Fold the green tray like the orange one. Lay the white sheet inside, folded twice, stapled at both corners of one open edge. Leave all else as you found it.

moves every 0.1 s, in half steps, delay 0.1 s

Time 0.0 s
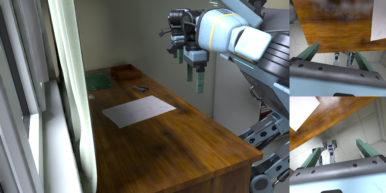C523 R539584566500600500489500599110e571548635 L538577451500600500488500599110e579539387

hold
B500499501
B500497502
B500494505
B500491507
B500488510
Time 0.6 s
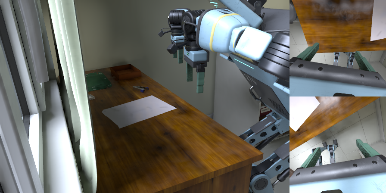C523 R539584567500600500489500599110e570548635 L539577451500600500488500599110e580539388

B500485512
B499482514
B499480516
B500477518
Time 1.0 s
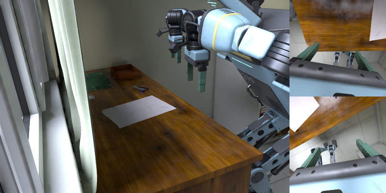C523 R536584569500600500485500599110e566548639 L540577454500600500484500599110e584539392

B500475521
B500472523
B500470524
B500468525
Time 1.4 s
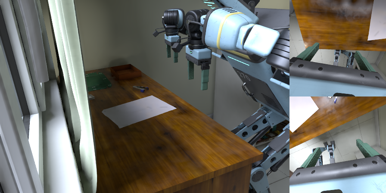C523 R532584573500600500479500598110e557548644 L543577458500600500478500598110e590539398

B500467527
B500465528
B500464529
B500462530
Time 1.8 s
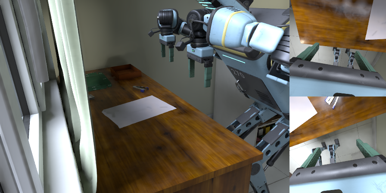C523 R525584577500600500472500596110e545548650 L545577464500600500471500596110e597539408

B500461532
B500461532
B500460532
B500460532
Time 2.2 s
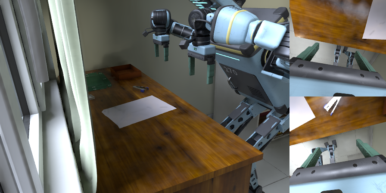C523 R518584582500600500463500593110e530548656 L548577471500600500462500592110e605539420

B500460533
B500460533
B500460532
B500461531
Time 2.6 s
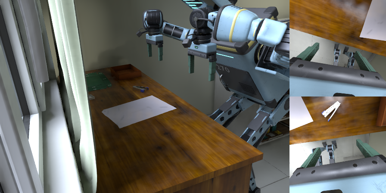C523 R509584586500600500454500589110e514548661 L550577478500600500453500588110e612539433

B500462531
B500463530
B500464529
B500465528
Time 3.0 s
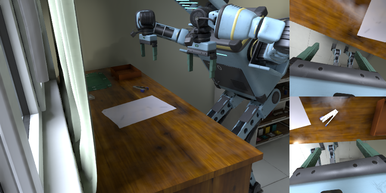C523 R500584589500600500446500584110e498548664 L551577485500600500445500584110e617539447

B500467527
B499469525
B499471523
B500474521
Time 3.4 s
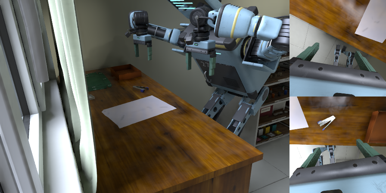C523 R493584591500600500439500579110e485548666 L552577492500600500438500579110e620539458

B500476520
B500478518
B500480516
B500483513
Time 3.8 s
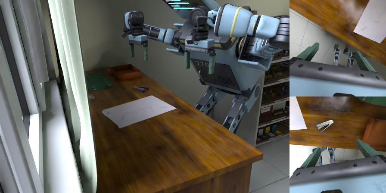C523 R487584592500600500435500576110e475548666 L552577496500600500434500575110e622539467

B499487511
B499490508
B500492506
B500495504
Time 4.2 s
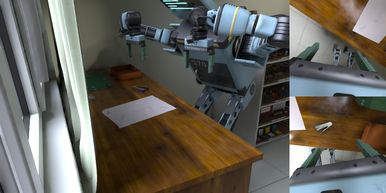C523 R484584593500600500432500573110e469548666 L552577499500600500431500573110e623539472

hold
hold
hold
hold
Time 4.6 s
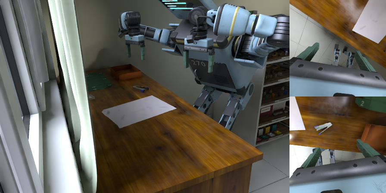C523 R483584593500600500432500573110e468548666 L552577500500600500431500572110e623539474

hold
R496516526 L459516506500528500496
R493530551 L419530510500556500491
R488540564 L398538515500568500500
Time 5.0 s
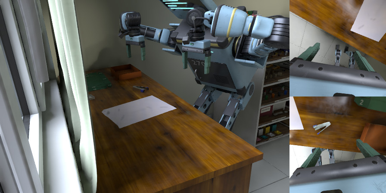C523 R483586596500600500432500573110e468549668 L547580500500600500441500581101e620540474

R489536558 L399536513500568500496e409518521
R495520535 L401538512500568500500e411520526
R499508513 L400538511499568502496e413522531
L400538511499568502500e413524538
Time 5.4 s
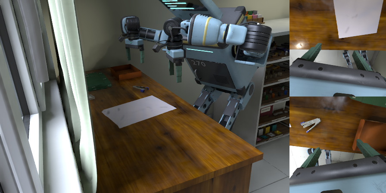C523 R481591606500600500432500573110e472556680 L525587503501600500488500599093e600544478

L399538513499570502496e413528544
L399536513499570502500e412526552
L399536513501568503495e415524562
L401540512499566502500e418528569
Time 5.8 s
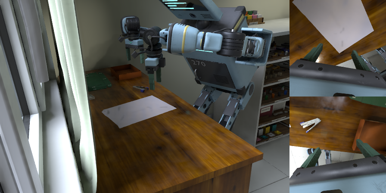C523 R481592606500600500432500573110e472556681 L504596506501600500538500592084e581550487

L407542509499566502496e421530577
L426560508499566502500e438536566
R500498500 L448574506499564502500
L474554501499542502500
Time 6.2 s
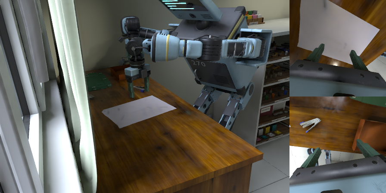C523 R481592606500600500432500573110e472556680 L487607508501600500577499564080e565557503

R500500500 L492522499499516502500
hold
hold
L498536499
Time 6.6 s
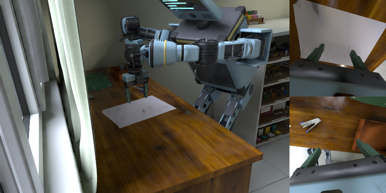C523 R481592606500600500432500573110e472556681 L485612508500600500585500553080e562561506

L498570499500500500500
L500570500
L500542500
L500518500
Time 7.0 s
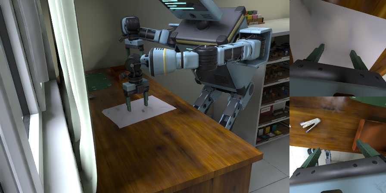C523 R481592606500600500432500573110e472556681 L484623508500600500585500553080e562567505

hold
hold
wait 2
L527506474500486500500
L551508449500472500500e552494432
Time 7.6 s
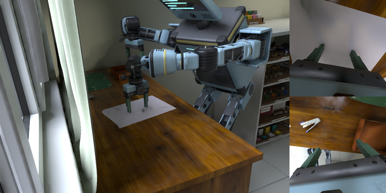C523 R481592606500600500432500573110e472556681 L485624508500600500584501554080e562568505

L564508432503464499500e564494426
L563508434501464498500e561500435
L565508435501464498500e561500440
L565508435501464498500e561498446
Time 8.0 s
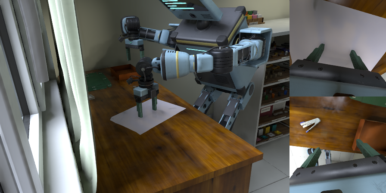C523 R481592606500600500432500573110e472556681 L497624495499600500568501573080e573566491

L566508433501462498500
L565508435501462498500
L565508435501464498500
L567508436501464498500
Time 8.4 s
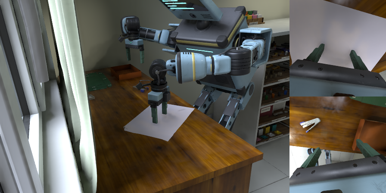C523 R481592606500600500432500573110e472556681 L510624482499600500546501589080e587566481

L568508438501462498500e566498467
L570508441501460498500e564496471
L571508442501460498500e568498474
L573508444501460498500e569500477
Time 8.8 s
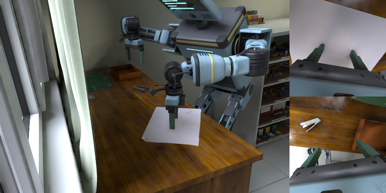C523 R481592606500600500432500573110e472556681 L524624469499600500520501598080e600565474

L574508445501458498500
L574508445501458498500
L573508442501460498500
L573508444501460498500
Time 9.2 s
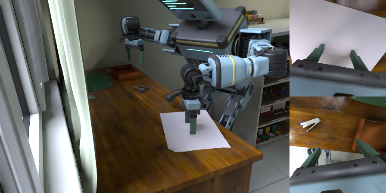C523 R481592606500600500432500573110e472556681 L539624458499600499491501600080e614565470

L574508445501458498500e560498493
L569508449503460499500
L545508466502476501500
hold
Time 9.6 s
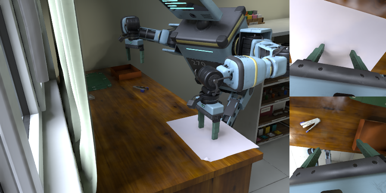C523 R481591606500600500432500573110e472556681 L553624447500600500464500593080e627565468

L505508498501498498500
hold
hold
R465508469500526500492 L503464499
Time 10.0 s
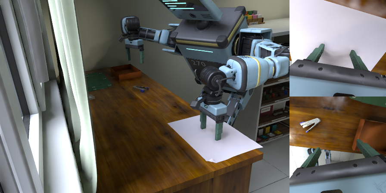C523 R481592606500600500432500573110e472556681 L554624446500600499462501593080e628565468

R429516439500554500485 L503422499
R414522427501566498500e477486438 L504398506
R414520427500566500491 L516404521
R416518428499566502500 L536424541e542466503
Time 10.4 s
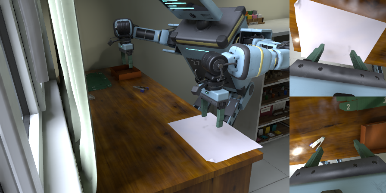C523 R467595594501600500463500593089e468554672 L555608447500600500462500593080e629561468

R416520428499566502492 L554452561
R414520427499566502500 L564470574
R414522427499566502492e489492417 L567478577
R414522427499566502500 L568484579
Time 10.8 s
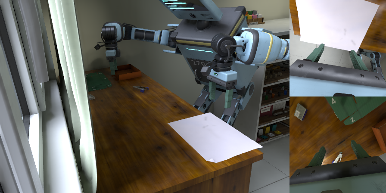C523 R449599578501600500510500599073e464554656 L566598460500600499462500593080e641556469

R414522427499566502493 L568484579
R416526428500566500500 L566484579
R421530432499564502492 L563484575e558496518
R433528440499554502500 L555486564
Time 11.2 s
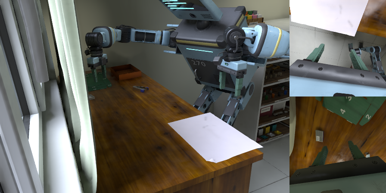C523 R432604563501600501555499583058e463554636 L580594477500600500462500593080e655557472

R445524453499544502500 L544490553501500498500
R452522458499538502500 L538492547
R462518466499530502500 L531492537
R481510482499516502500 L516496519
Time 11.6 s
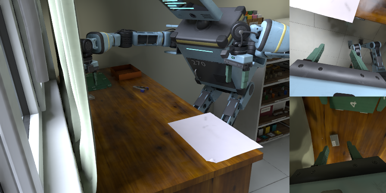C523 R420610553501600500579499562056e467558616 L590592488500600499462501593080e663557475

hold
hold
hold
R500532500
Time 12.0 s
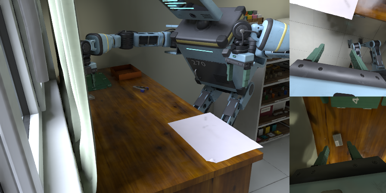C523 R419610552500600500581500559056e469559611 L591591489500600500462500593080e664557475

R500564500500498500500
R499568502e496524505
R500546500500498500500e499514504
R502522501
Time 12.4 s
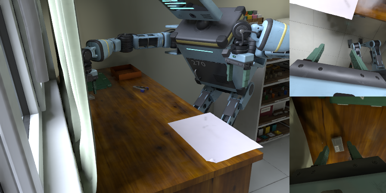C523 R419622552500600500580500559056e468563612 L591592489500600500462500593080e664557475

hold
L500500500
R500500500500500500480
hold
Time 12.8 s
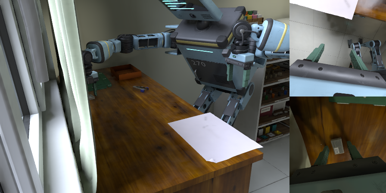C523 R419623552500600500580500560055e468564612 L591592489500600500462500593080e664557475

hold
hold
R500500500500500500492
hold
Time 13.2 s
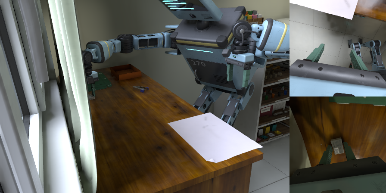C523 R419623552500600500580500560030e468564612 L591592489500600500462500593080e664557475

R500496500500500500497
R500472500
R500444500
R500430500
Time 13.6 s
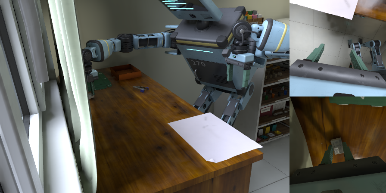C523 R419619552500600500580500560030e468563612 L591592489500600500462500593080e664557475

R501434498
R500458500
hold
hold
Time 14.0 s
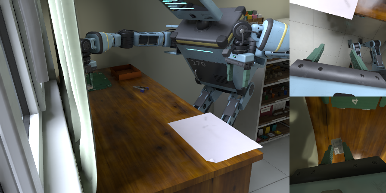C523 R419608552500600500580500560030e469558611 L591592489500600500462500593080e664557475

hold
R527500502500474500500
R554498504500446500500
R568496507498434499500e481488566
R581498505498422499500e485486556
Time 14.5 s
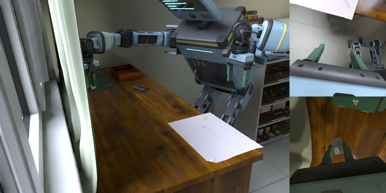C523 R424608553500600500568500574030e467557618 L591592489500600500462500593080e664557475

R594500506500410500500e489490556
R600500508500402500500e491494546
R600498508501402498500e495498536
R600498508501402498500e496496526
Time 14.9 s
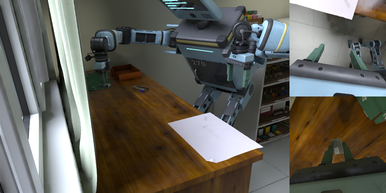C523 R443608554499600500510500599030e464555629 L591592489500600500462500593080e664557475

R600498508501402498500 L500500500
R602498509501402498500
R600498508500404500500
R600498508500404500500e501494498
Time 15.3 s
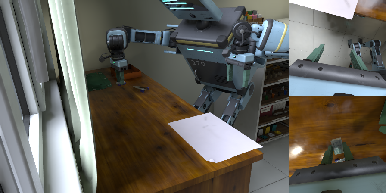C523 R465608556500600500442500581030e463555634 L591592489500600500462500593080e664557475

R600498506503402499500
R600498506501402498500
R598500507501404498500
R598498507500404500500e504498472
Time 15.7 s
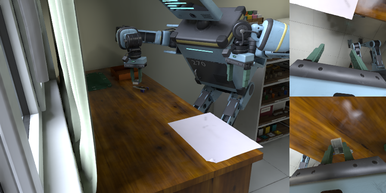C523 R486607558500600500403500522030e464554632 L591592489500600500462500593080e664557475

R598500507500410500500e510490463
R596512507501442498500
R586528505
R556560504
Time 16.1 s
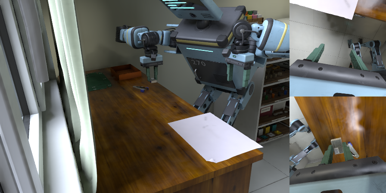C523 R507608559500600500407500463030e465553625 L591591489500600500462500593080e664556475

R523580502500502500500
R506570502
R502542501
R501518498
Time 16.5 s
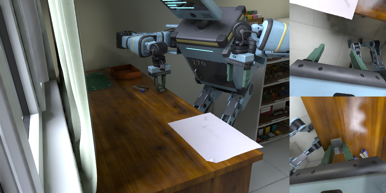C523 R515622560500600500407500462030e466561620 L591592489500600500462500593080e664557475

hold
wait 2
R500502500
R500502500500500500521
hold
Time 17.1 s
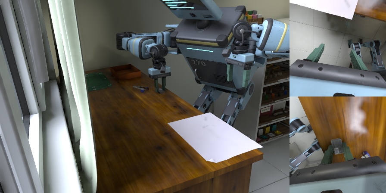C523 R515623560500600500407500462030e466562620 L591592489500600500462500593080e664557475

R498500499
hold
R500494500
R500466500e502474501
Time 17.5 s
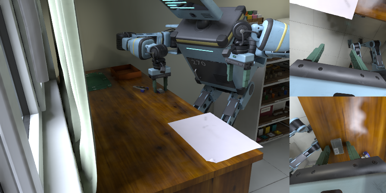C523 R515624560500600500407500462051e466562620 L591592489500600500462500593080e664557475

R500434500e502456505
R500418500
R500422500
R500454500
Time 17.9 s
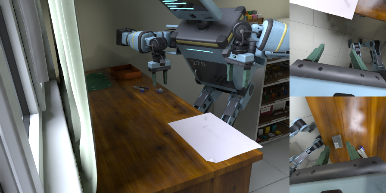C523 R515612560500600500407500462051e466555620 L591592489500600500462500593080e664557475

R500484500
hold
hold
R464496523500514500503
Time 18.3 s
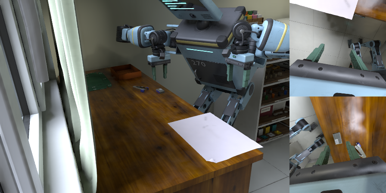C523 R515606560500600500407500462051e466552621 L591592489500600500462500593080e664557475

R425492546500530500505
R407490559500536500500e482504604
R408490557500536500500e491504597
R409492553500536500500e496508595
